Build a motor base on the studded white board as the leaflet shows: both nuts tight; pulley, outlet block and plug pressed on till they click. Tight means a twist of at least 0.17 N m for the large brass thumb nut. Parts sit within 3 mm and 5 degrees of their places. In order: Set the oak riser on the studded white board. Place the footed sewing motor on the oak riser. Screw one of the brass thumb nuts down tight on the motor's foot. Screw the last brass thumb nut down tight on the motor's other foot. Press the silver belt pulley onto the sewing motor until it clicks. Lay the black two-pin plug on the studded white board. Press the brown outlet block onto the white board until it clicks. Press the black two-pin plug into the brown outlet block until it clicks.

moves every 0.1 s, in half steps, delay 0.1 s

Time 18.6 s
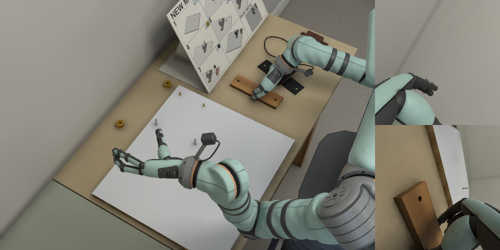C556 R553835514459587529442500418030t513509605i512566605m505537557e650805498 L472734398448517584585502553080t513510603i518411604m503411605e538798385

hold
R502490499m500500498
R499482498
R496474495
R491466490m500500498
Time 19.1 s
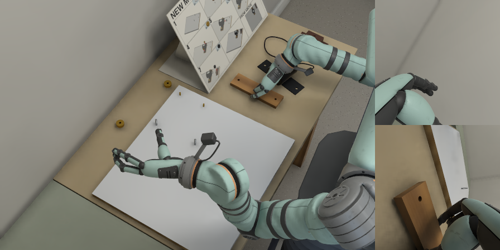C556 R553833514459587529442500418030t513509605i512566605m505537555e650804499 L472734398448517584585502553080t513510603i518411604m503411605e538798385

R478456484
R466448477
R452448466500498500500e447500518
R439448458e431502512
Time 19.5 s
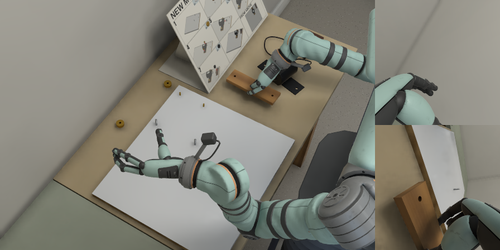C556 R547824510459587529442500418030t513509605i512566605m505537553e643803504 L472734398448517584585502553080t513510603i518411604m503411605e538798385

R431452452498498501500e422500511
R428456449e416498506
R428464447501496502500e414498499
R425472445e414498490
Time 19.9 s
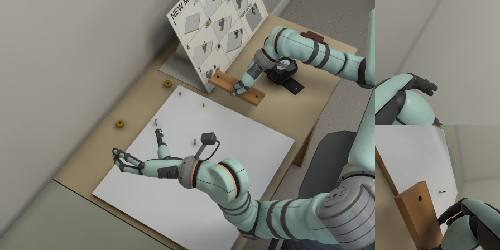C556 R531815499459587528444500417030t513509605i512566605m505537553e625803505 L472734398448517584585502553080t513510603i518411604m503411605e538798385

R423482446e415496482
R421490446498498501500e419494474
R423500446e423494467
R423512446501498502500e428494463
